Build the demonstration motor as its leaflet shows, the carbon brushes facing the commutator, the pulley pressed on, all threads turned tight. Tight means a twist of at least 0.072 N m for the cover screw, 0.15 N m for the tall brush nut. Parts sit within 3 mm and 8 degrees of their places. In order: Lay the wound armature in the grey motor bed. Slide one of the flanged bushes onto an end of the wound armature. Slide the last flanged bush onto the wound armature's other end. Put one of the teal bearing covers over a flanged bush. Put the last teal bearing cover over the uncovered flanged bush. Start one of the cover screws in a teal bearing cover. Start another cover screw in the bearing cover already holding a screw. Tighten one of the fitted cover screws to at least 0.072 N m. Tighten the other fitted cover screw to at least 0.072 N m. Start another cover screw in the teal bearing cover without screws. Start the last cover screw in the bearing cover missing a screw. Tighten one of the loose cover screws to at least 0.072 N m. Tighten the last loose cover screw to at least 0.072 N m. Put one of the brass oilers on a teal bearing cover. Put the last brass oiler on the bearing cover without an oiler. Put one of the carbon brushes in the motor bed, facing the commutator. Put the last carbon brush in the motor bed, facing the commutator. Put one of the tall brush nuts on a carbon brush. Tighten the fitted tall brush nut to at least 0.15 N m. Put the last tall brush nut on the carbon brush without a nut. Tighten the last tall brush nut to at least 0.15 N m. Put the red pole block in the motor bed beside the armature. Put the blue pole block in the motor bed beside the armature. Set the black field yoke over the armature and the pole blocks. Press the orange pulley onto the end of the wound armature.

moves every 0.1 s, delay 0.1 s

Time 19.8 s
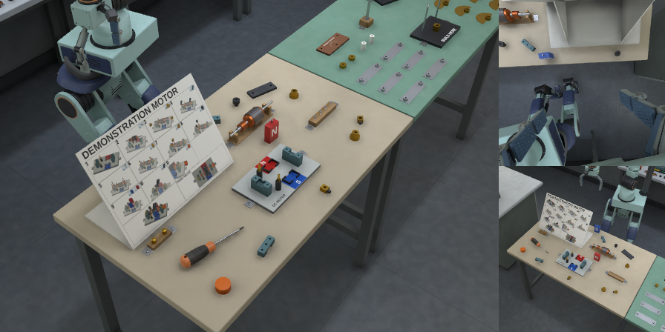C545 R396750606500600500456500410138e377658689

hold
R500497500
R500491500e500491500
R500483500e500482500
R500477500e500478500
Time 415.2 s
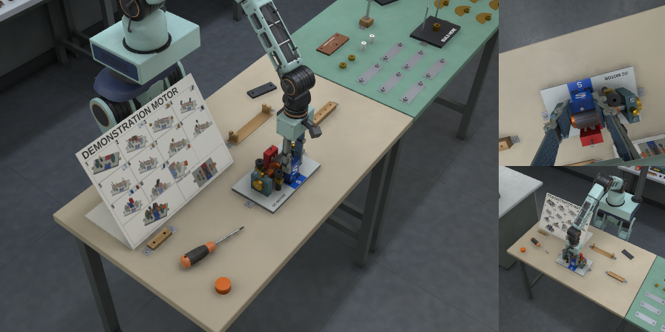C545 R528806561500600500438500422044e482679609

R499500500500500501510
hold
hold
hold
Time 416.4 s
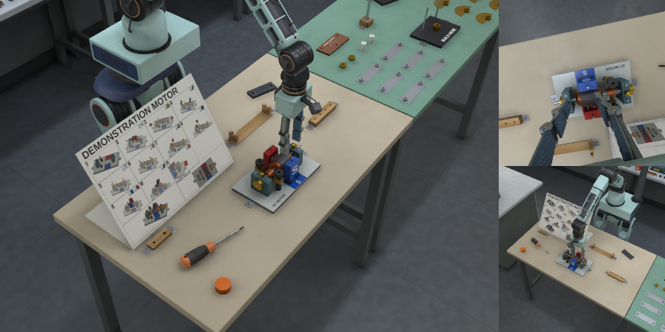C545 R526793571500600500446500416054e476669616

R489509557500482500500
R489510557500480501500
R489510557500478501500
R490510558501477501500
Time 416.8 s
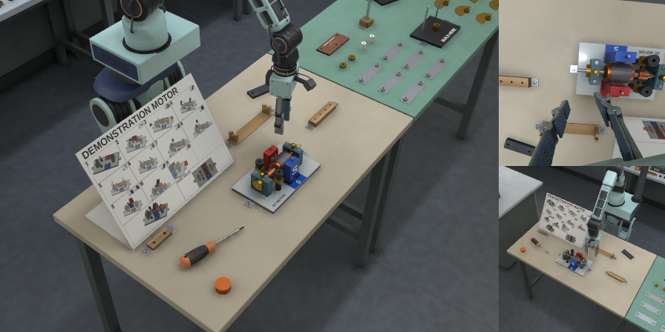C545 R521796596500600500472500404054e473661626

R489509557501477500500
R489509557501478500500
R489510557500478501500
R490510557500478501500
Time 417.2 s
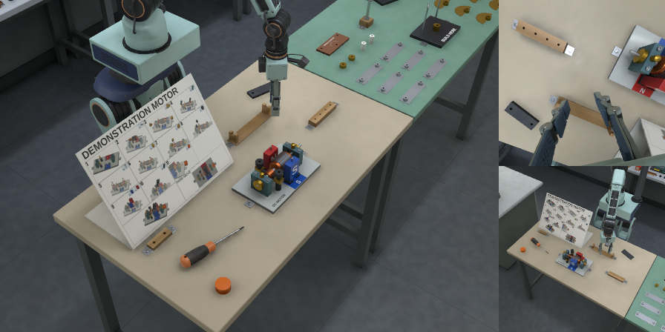C545 R516801625500600500511500401054e471657637

R490510557501478500500
R489510557501479500500
R489510557501481500500
R490510554500484500500
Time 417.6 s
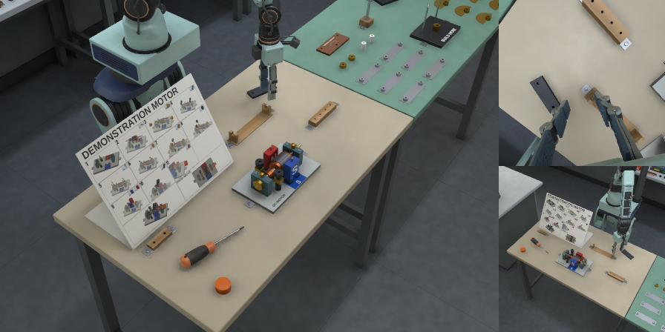C545 R512805647500600500539500408054e473656645

R491511547500488501500
R493514535501491501500
R497518520501494500500
R498514509
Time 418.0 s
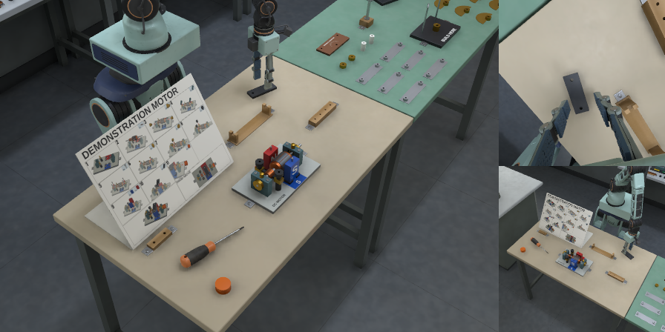C545 R508811664499600499554500416054e476659656

R500507503
hold
hold
hold
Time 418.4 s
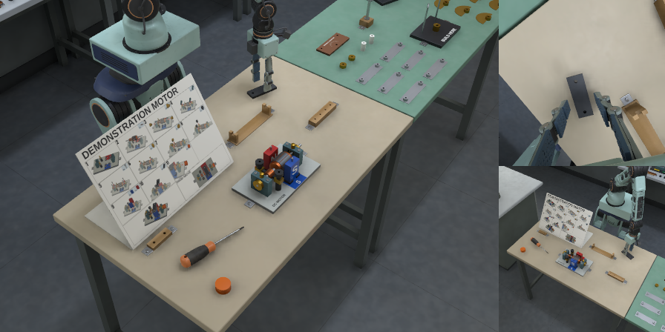C545 R508814666499600500555500416054e479662658

R500500500
R500500500500499500496
R500506501
R500514503
R501516503
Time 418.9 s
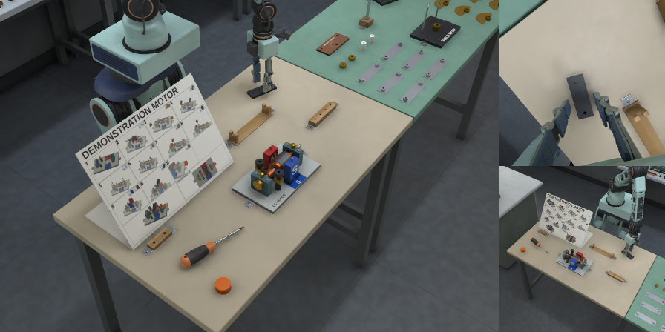C545 R508816666499600500556500417050e480662658

R501513501
R500508500
hold
R499500500
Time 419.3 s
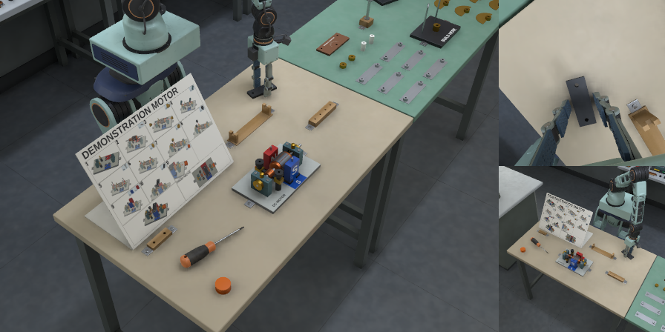C545 R508821667499600500556500417050e484667660

hold
R500500500500500500460
R500500500500500500460
R500500500500500500460
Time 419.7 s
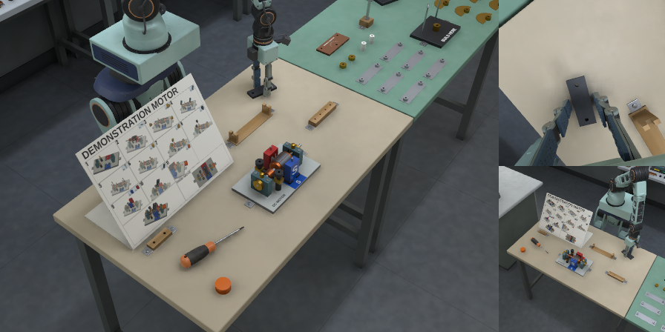C545 R508820667499600500556500417043e484667660

R500500500500500500463
hold
R500492499500501500500
R500481496500503500500
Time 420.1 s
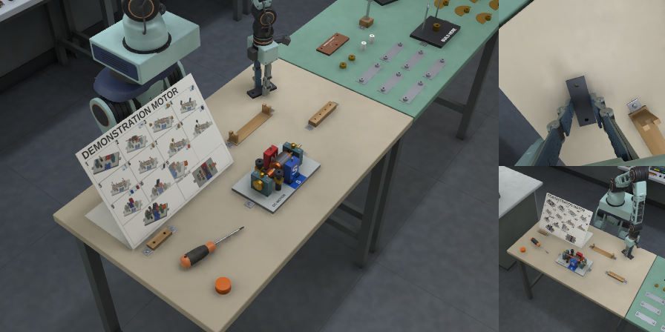C545 R508820667499600500555500417036e484667660

R502473486500507500500
R504469472500510500500
R505473458500514500500
R506480448500517500500
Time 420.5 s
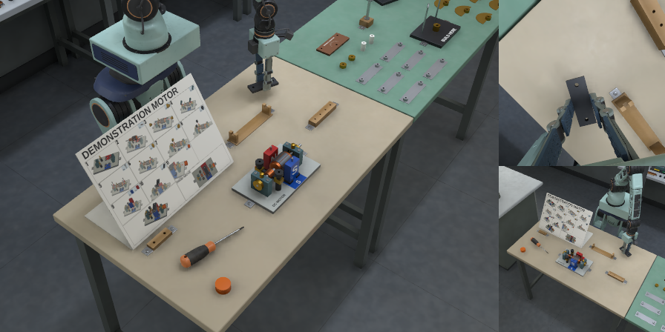C545 R509809658500600500545500411036e477659654

R507486444500520500500
R508488442500521500500e494498477
R507489442500522500500e495499480
R507489442499523500500e496501480
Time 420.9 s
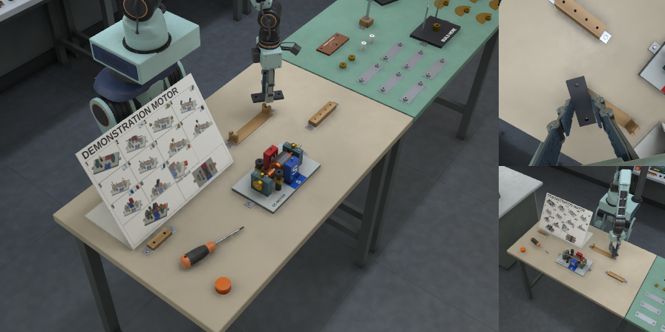C545 R512802633499600501516501401036e471656642

R507489441499524500500e497503480
R507488441499524500500
R508488442499524500500
R508488441499524499500
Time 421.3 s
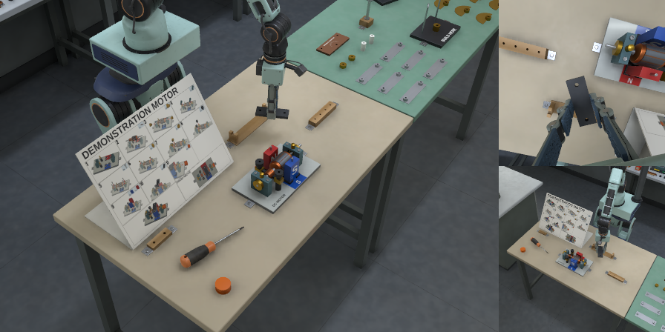C545 R515798607499600501479501402036e470657633

R507489442499521499500
R506489442500519500500
R507490445500517500500
R506493451499513500500
